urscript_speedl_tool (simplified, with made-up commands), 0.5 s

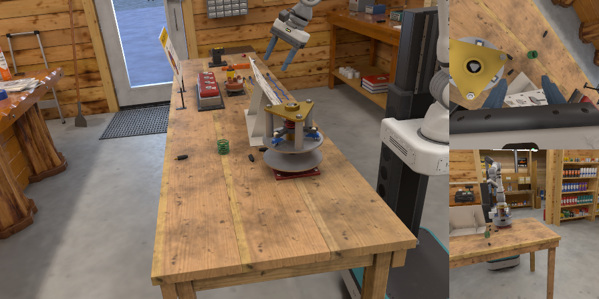R 139 281 1163, -48 88 7, -71 -43 56, 60. Base. Camera 638, -4 45 89, 100 9 0

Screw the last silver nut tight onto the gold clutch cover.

speedl(in_tool([-0.219, -0.035, -0.026, -0.17, -0.14, 0.31]), a=5)
rq_move(115)
set_base([0.000, 0.000, 0.000])
